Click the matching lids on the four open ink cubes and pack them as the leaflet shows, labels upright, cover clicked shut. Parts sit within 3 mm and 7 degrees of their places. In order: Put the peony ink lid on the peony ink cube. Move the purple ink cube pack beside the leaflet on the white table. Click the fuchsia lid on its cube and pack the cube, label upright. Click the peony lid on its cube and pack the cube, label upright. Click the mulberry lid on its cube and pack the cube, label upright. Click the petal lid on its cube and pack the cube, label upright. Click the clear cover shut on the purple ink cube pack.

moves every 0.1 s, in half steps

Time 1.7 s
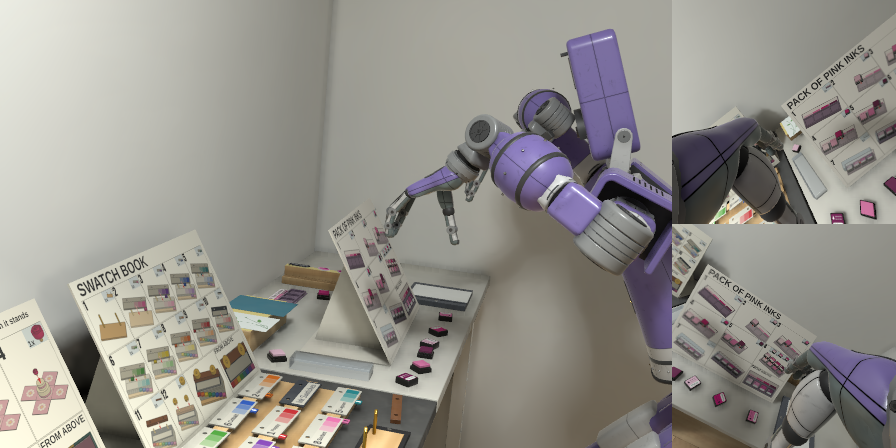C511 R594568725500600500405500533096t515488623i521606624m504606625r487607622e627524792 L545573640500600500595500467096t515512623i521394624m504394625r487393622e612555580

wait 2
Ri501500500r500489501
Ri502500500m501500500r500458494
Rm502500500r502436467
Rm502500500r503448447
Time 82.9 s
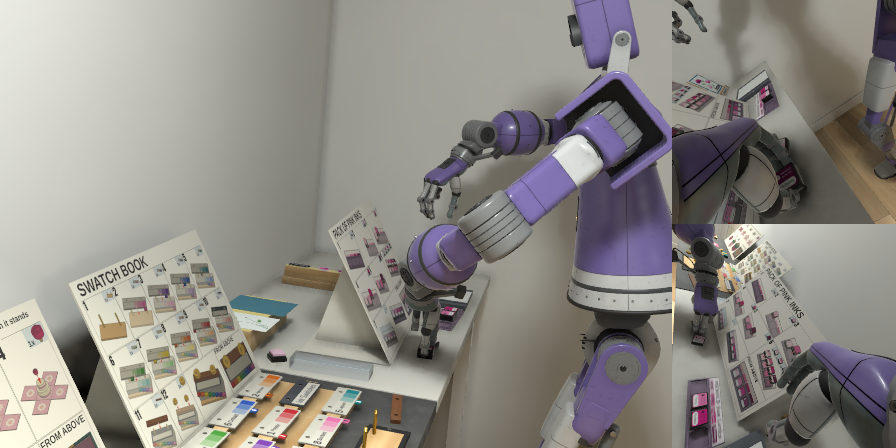C511 R569585764500600500411500454042t516519624i524575625m506576625r490540566e658532803 L556641676500600500477500403027t516473623i524431625m507431624r490457555e567557592

L500490498
L500476500
L501456512500494500500
L504442524500486500500
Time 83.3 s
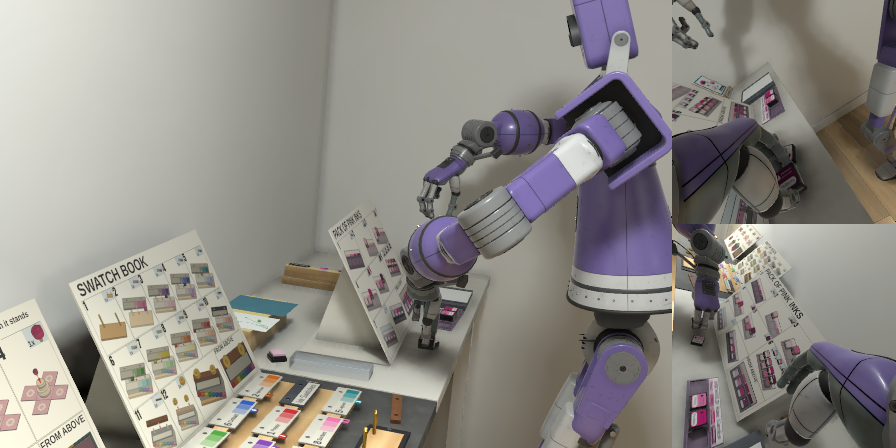C511 R568585764500600500411500454042t516519624i524575625m506576625r490540566e658531803 L557634677500600500480500402027t516473623i524431625m507431624r490457555e567555590

L507444544500476500500
L508456560500468498500
L514470573500464498500
L516478581500458500500
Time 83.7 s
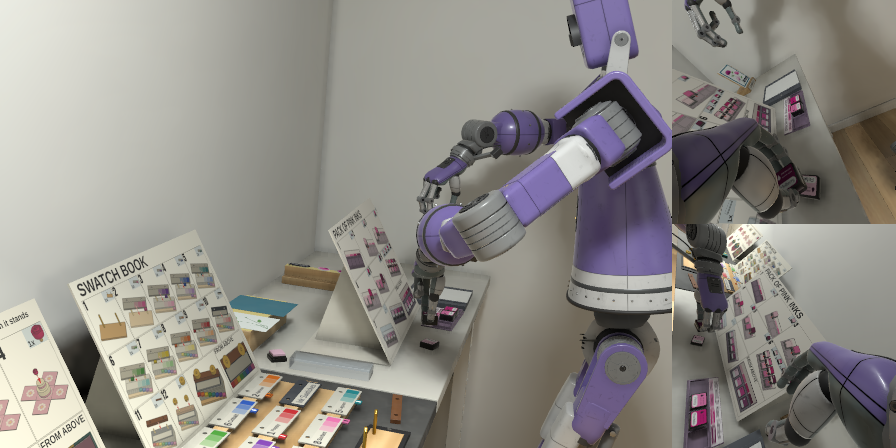C511 R568585764500600500411500454042t516519624i524575625m506576625r490540566e658531803 L559626691500600499504499400027t516473623i524431625m507431624r490457555e566557594

L518484590500452500500
L519490594500450500500
L525494601500446502500e519574596
L529498602500446502500
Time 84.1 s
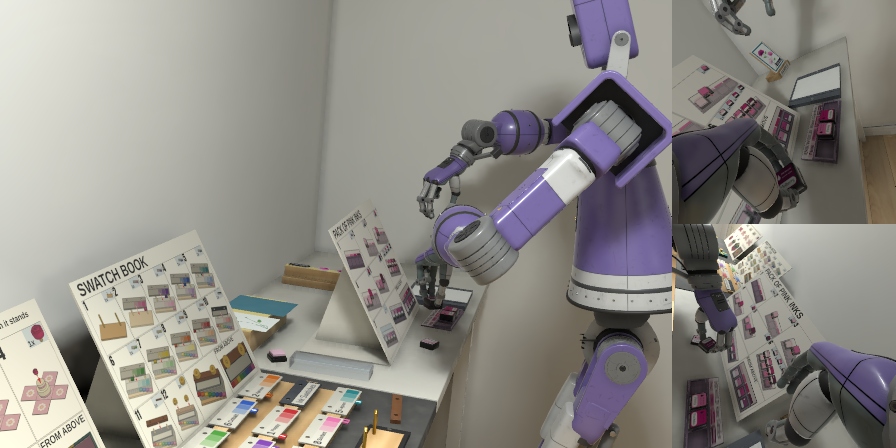C511 R568585764500600500411500454042t516519624i524575625m506576625r490540566e658531803 L563623711500600500541499409027t516473623i524431625m507431624r490457555e568572611

L535502601502446501500
L538506596500448500500
L542510595500448500500
L546512596500448502500e563534629
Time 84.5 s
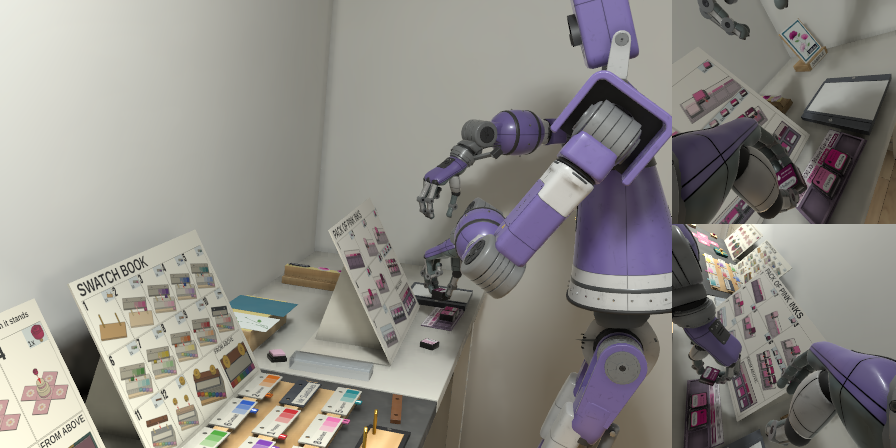C511 R568585764500600500411500454042t516519624i524575625m506576625r490540566e658531803 L571625732501600501573500431027t516473623i524431625m507431624r490457555e578585636

L550516595499448502500e564518628
L549520589498452500500e549494624
L546526577500458500500e533478611
L536530561500466500500e522472589
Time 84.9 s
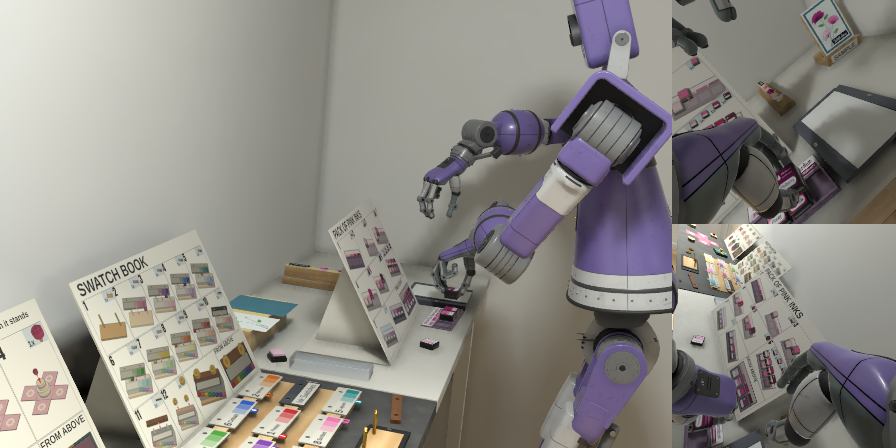C511 R568585764500600500411500454042t516519624i524575625m506576625r490540566e658531803 L579628748501600500590500456027t516473623i524431625m507431624r490457555e589585662

L522528538500478500500e516478558
L511522518500488500500e510488531
L503512505e502496510
Le499500502
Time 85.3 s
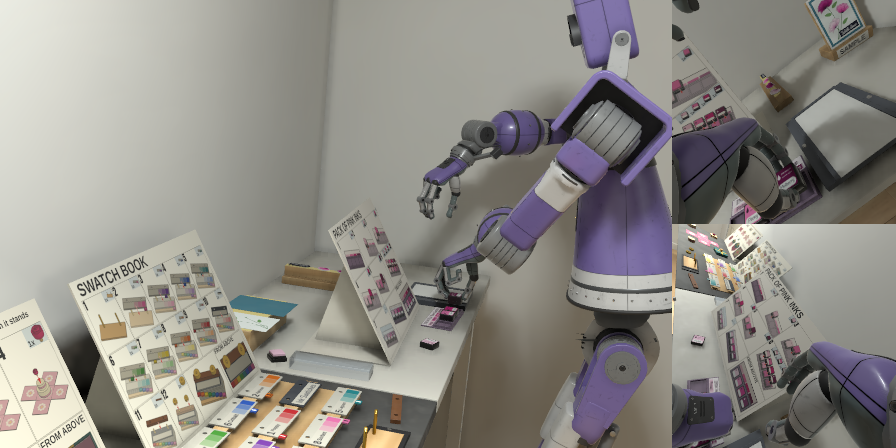C511 R568585764500600500411500454042t516519624i524575625m506576625r490540566e658531803 L582633754500600500594500467027t516473623i524431625m507431624r490457555e591582671

L500500500
hold
L500502500
L500510500
L498520500
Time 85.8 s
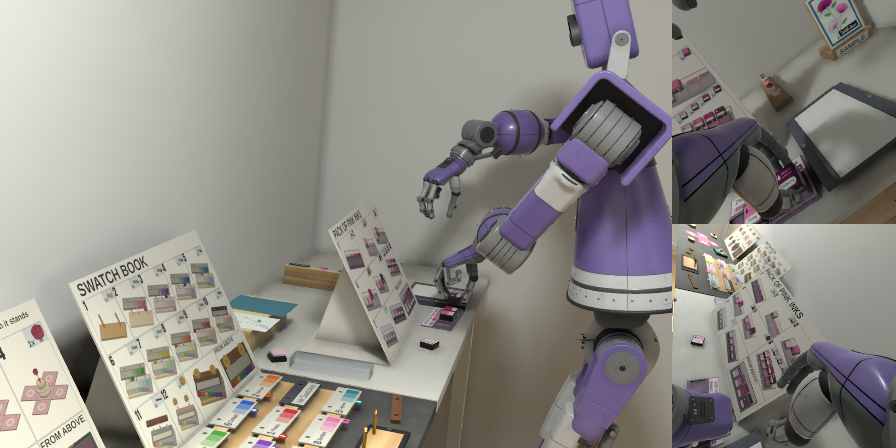C511 R568585764500600500411500454042t516519624i524575625m506576625r490540566e658531803 L582634754501600500594500467027t516473623i524431625m507431624r490457555e591582671

L498522500
L500520500
L500516500
L500512500
